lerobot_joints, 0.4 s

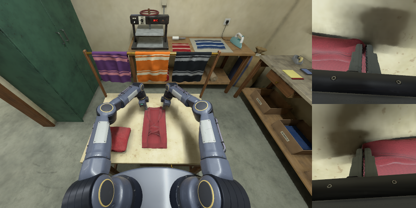R joints 6 90 45 33 -57 73 -68, 658 -64 823, -7 21 -98, -100 2 7, 2. L joints 10 92 55 32 -68 77 -70, 659 84 821, -8 -20 -98, 100 -1 -8, 6. Torso joints 591. Base. Head 0 50. Camera 53 0 1600, 64 0 -77, 0 -100 0
{"right_j1.pos": 6.4, "right_j2.pos": 90.4, "right_j3.pos": 44.8, "right_j4.pos": 32.5, "right_j5.pos": -56.6, "right_j6.pos": 73.2, "right_j7.pos": -67.8, "right_grip.pos": 2, "left_j1.pos": 9.8, "left_j2.pos": 92.2, "left_j3.pos": 55.1, "left_j4.pos": 32.4, "left_j5.pos": -67.5, "left_j6.pos": 76.9, "left_j7.pos": -69.5, "left_grip.pos": 6, "t1.pos": 590.5, "forward.pos": 0.0, "left.pos": 0.0, "turn_left.pos": 0.0, "pan.pos": 0.0, "tilt.pos": 49.9}

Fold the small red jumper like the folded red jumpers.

{"right_j1.pos": 10.0, "right_j2.pos": 82.3, "right_j3.pos": 43.9, "right_j4.pos": 48.4, "right_j5.pos": -58.5, "right_j6.pos": 66.5, "right_j7.pos": -60.5, "right_grip.pos": 1, "left_j1.pos": 14.6, "left_j2.pos": 85.1, "left_j3.pos": 54.6, "left_j4.pos": 48.3, "left_j5.pos": -69.3, "left_j6.pos": 71.7, "left_j7.pos": -61.6, "left_grip.pos": 1, "t1.pos": 587.7, "forward.pos": -0.1, "left.pos": 0.0, "turn_left.pos": 0.0, "pan.pos": 0.1, "tilt.pos": 49.9}
